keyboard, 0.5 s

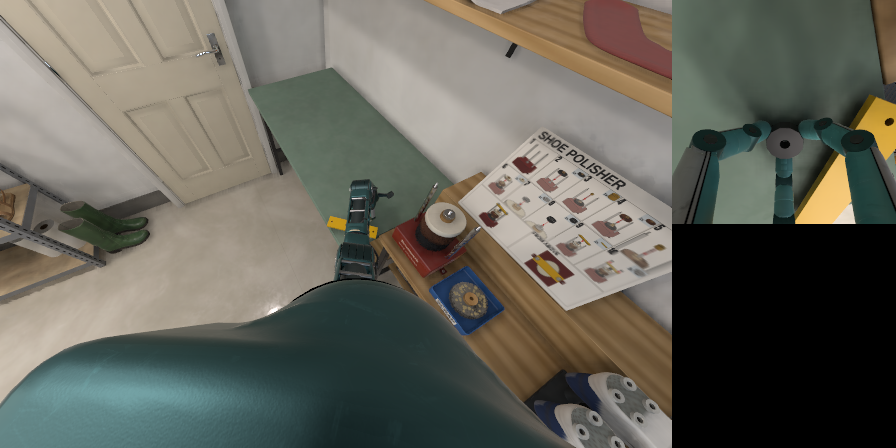R 113 783 518, 0 100 0, -44 0 -90, 33, tips 0 -24 153, 23 13 153, -21 12 153. Camera 800, 0 86 51, 100 0 0

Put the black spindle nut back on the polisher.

> r7 x17 thumb 0 3 -2 index -4 -2 -3 middle 4 -2 -2
